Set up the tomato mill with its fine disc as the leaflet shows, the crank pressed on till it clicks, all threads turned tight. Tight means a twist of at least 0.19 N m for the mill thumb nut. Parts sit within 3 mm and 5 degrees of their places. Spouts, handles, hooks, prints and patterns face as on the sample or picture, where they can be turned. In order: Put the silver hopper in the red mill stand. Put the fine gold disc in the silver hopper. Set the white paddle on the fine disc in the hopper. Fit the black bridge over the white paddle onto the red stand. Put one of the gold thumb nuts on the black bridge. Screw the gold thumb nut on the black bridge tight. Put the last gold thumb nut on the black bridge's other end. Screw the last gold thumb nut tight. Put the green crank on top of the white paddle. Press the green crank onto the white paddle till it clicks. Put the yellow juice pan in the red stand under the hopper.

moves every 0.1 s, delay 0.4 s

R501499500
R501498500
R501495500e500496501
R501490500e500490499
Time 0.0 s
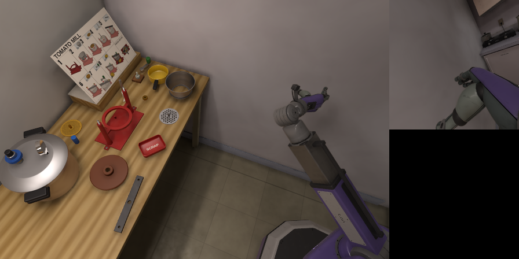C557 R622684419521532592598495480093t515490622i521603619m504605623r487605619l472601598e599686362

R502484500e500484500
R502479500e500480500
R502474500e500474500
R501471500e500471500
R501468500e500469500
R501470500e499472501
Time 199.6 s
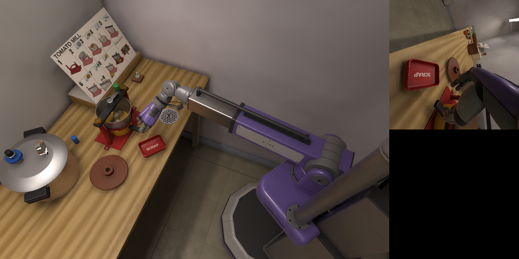C557 R449737411450584520462500407054t515514622i524582623m506582623r491532578l482533570e502695416

hold
R501498500
hold
hold
hold
hold
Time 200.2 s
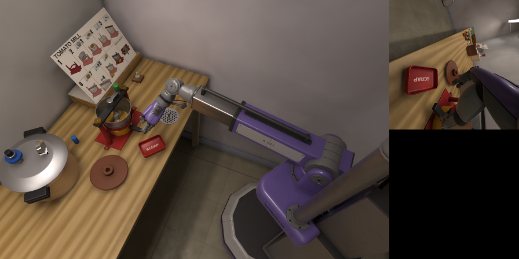C557 R452734410451585520462500407069t515506622i524590623m506590623r491532578l482533570e506691414

hold
hold
hold
hold
hold
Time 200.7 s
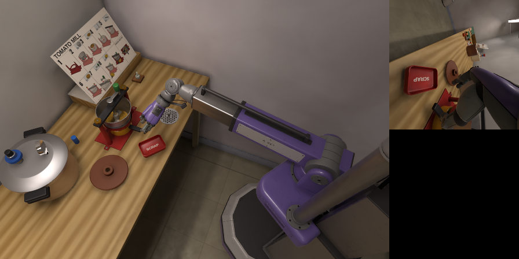C557 R452734410451585520462500407069t515506622i524590623m506590623r491532578l482533570e506690414

hold
hold
hold
hold
hold
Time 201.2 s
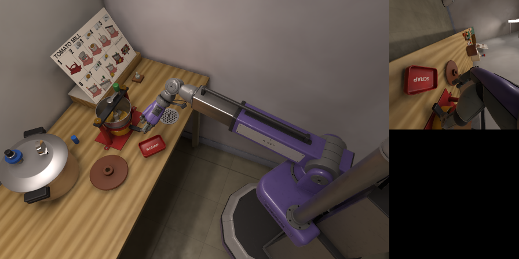C557 R452734410451585520462500407069t515506622i524590623m506590623r491532578l482533570e506690414

done
